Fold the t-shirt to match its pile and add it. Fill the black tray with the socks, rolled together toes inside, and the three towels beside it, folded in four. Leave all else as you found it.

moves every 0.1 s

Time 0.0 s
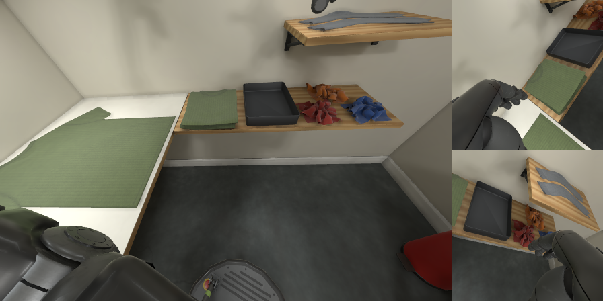C547 R528504315500600500545500590096t515488623i521606624m504606625r487607622l472604602e571487243 L424487336500600500456500410096t515512623i521394624m504394625r487393622l472396602e390497271 E526540

R501499499 L501499499
E509499
E532496
E564491
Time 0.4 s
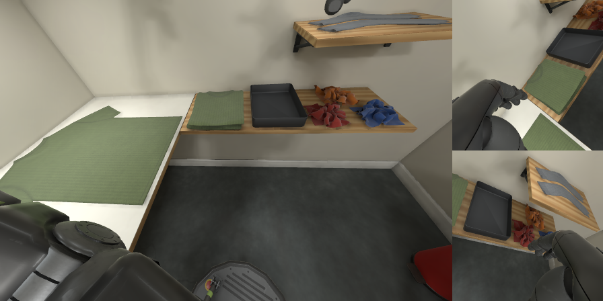C547 R532504313500600500548500588096t515488623i521606624m504606625r487607622l472604602e572487240 L429487339500600500452500412096t515512623i521394624m504394625r487393622l472396602e392497275 E529540

E597486
E624482
E638481
E639481
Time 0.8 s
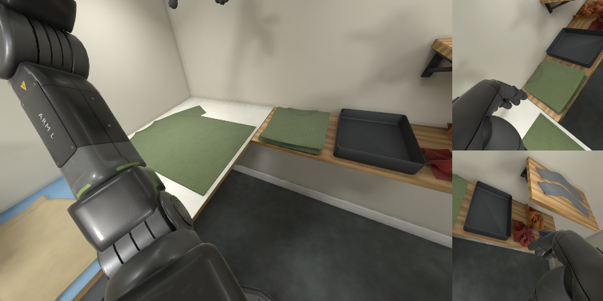C540 R567506288500600500583500556096t515488623i521606624m504606625r487607622l472604602e569489204 L487490358500600500417500444096t515512623i521394624m504394625r487393622l472396602e425500318 E556536

E626482
E600486
E566491
hold
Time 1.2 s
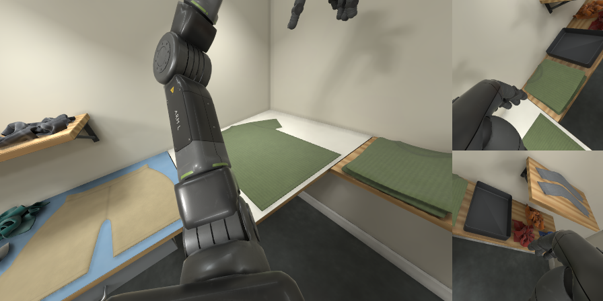C532 R586509249500600500599500511096t515488623i521606624m504606625r487607622l472604602e550492174 L548493348500600500401500488096t515512623i521394624m504394625r487393622l472396602e475503341 E583532

hold
hold
hold
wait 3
E492500
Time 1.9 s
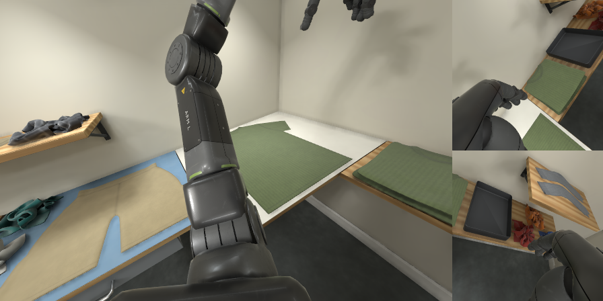C531 R587510244500600500600500507096t515488623i521606624m504606625r487607622l472604602e547493171 L554493345500600500400500493096t515512623i521394624m504394625r487393622l472396602e480503342 E586532

E475500
E450500
E423500
E397500
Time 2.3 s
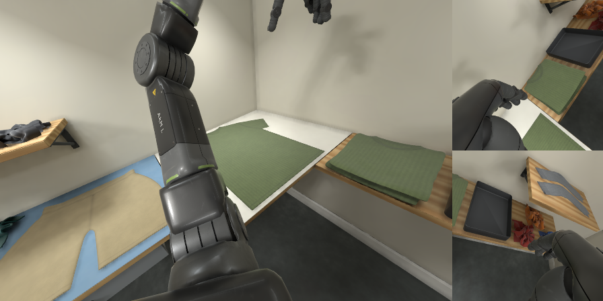C533 R583509260500600500597500524096t515488623i521606624m504606625r487607622l472604602e556492181 L532492353500600500403500476096t515512623i521394624m504394625r487393622l472396602e461502337 E576532

E373500
E353500
E338500
E330500
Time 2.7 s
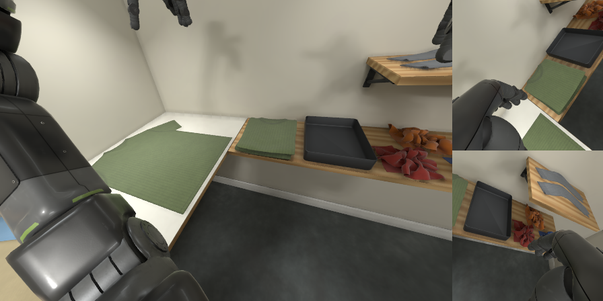C538 R550507302500600500567500575096t515488623i521606624m504606625r487607622l472604602e572490221 L455491351500600500433500425096t515512623i521394624m504394625r487393622l472396602e405501297 E542532

E327500
E330500
E338500
E352500
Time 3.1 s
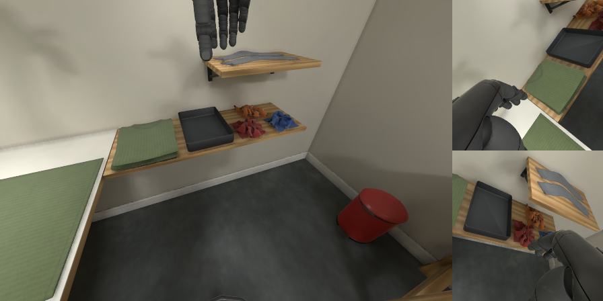C540 R486507317500600500499500600096t515488623i521606624m504606625r487607622l472604602e556490273 L383490290500600500501500400096t515512623i521394624m504394625r487393622l472396602e383500216 E499532

E372500
E395500
E422500
E451500
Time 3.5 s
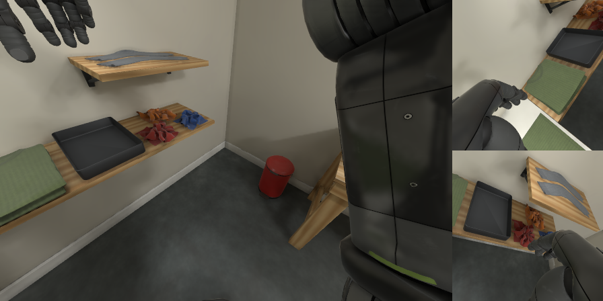C539 R444507301500600500452500588096t515488623i521606624m504606625r487607622l472604602e528490295 L367490228500600500548500412096t515512623i521394624m504394625r487393622l472396602e401501162 E471532

hold
hold
hold
hold
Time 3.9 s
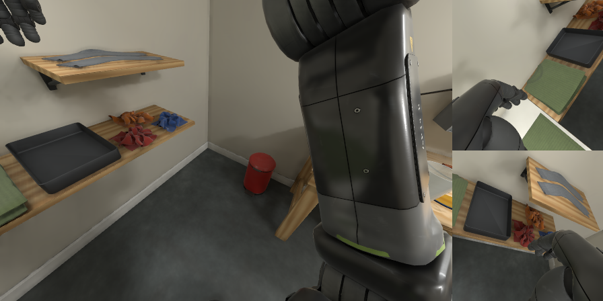C538 R438507296500600500444500583096t515488623i521606624m504606625r487607622l472604602e522490297 L367491216500600500556500417096t515512623i521394624m504394625r487393622l472396602e407501154 E466532

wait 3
E511512
E536538
E567572
E593600
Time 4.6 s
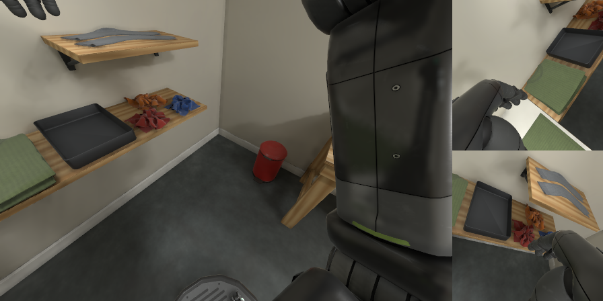C547 R447504304500600500455500589096t515488623i521606624m504606625r487607622l472604602e530487295 L367488234500600500545500411096t515512623i521394624m504394625r487393622l472396602e399498167 E473539

E604613
E597605
E573579
hold
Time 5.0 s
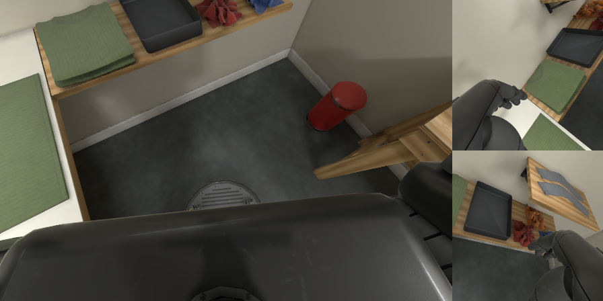C573 R481496325500600500494500600096t515488623i521606624m504606625r487607622l472604602e554479285 L380480293500600500506500400096t515512623i521394624m504394625r487393622l472396602e383490219 E496565

hold
hold
hold
hold
hold
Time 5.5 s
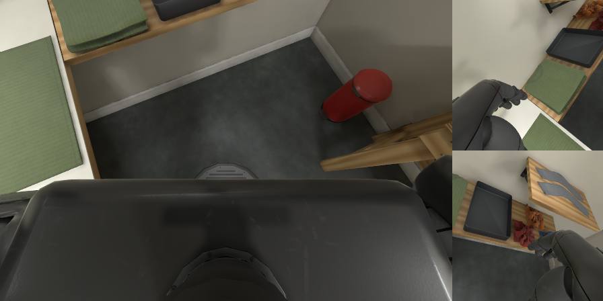C577 R487495328500600500500500600096t515488623i521606624m504606625r487607622l472604602e557478282 L384479301500600500500500400096t515512623i521394624m504394625r487393622l472396602e382489228 E500569

hold
B501500501
B502499504
B505498510
B508496516
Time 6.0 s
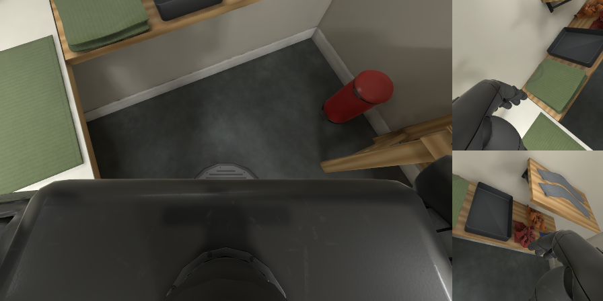C577 R487495328500600500500500600096t515488623i521606624m504606625r487607622l472604602e557478283 L384479301500600500500500400096t515512623i521394624m504394625r487393622l472396602e383489228 E500569

B511495521
B514494527
B517492532
B519491538
